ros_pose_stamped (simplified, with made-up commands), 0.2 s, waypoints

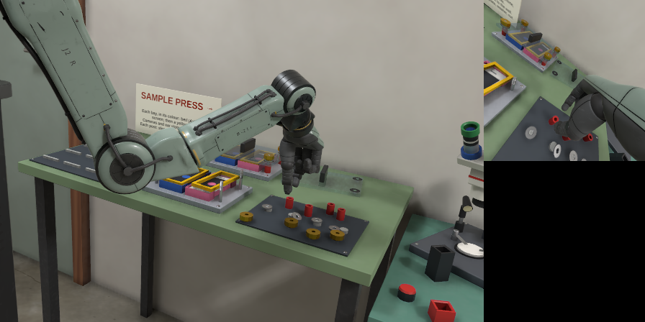R 504 -371 63, 0 0 -100, 99 -16 0, 16, tips 20 32 149, 20 81 150, 8 53 90, -13 48 80. Camera -491 -542 431, 91 27 -31, 31 -95 8
pose: {position: {x: 0.5035, y: -0.3713, z: 0.0629}, orientation: {x: 0.761, y: 0.649, z: 0.000, w: 0.001}}
gripper: {position: 0.0160}
thumb: {thumb_x: 0.0195, thumb_y: 0.0318, thumb_z: 0.1491}
index: {index_x: 0.0205, index_y: 0.0808, index_z: 0.1499}
middle: {middle_x: 0.0082, middle_y: 0.0529, middle_z: 0.0895}
ring: {ring_x: -0.0129, ring_y: 0.0481, ring_z: 0.0799}

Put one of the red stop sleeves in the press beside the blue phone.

pose: {position: {x: 0.5036, y: -0.3715, z: 0.0628}, orientation: {x: 0.760, y: 0.650, z: 0.000, w: 0.000}}
gripper: {position: 0.0161}
thumb: {thumb_x: 0.0196, thumb_y: 0.0318, thumb_z: 0.1491}
index: {index_x: 0.0202, index_y: 0.0805, index_z: 0.1501}
middle: {middle_x: 0.0073, middle_y: 0.0528, middle_z: 0.0896}
ring: {ring_x: -0.0129, ring_y: 0.0481, ring_z: 0.0800}
